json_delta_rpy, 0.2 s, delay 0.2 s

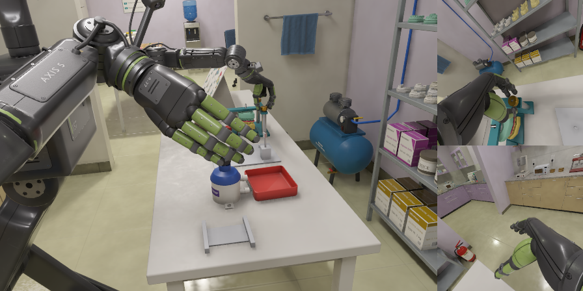R 418 -344 328, 73 18 -66, 24 -97 0, 96, tips 15 -12 123, 21 106 124, 4 106 125, -13 107 122, -28 104 102. L 650 368 121, 3 -1 -100, -91 -42 -2, 27, tips 11 -24 124, 29 -63 125, 7 -68 126, -9 -40 68, -21 -39 61. Base. Camera 355 -784 497, 9 91 -41, 99 -13 -6

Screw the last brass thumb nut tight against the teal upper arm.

{"left": {"grip": 0.11, "thumb": {"thumb_x": -2.7, "thumb_y": -11.5, "thumb_z": -1.6}, "index": {"index_x": -0.6, "index_y": 7.5, "index_z": -1.1}, "middle": {"middle_x": 3.5, "middle_y": 5.8, "middle_z": -1.5}}}
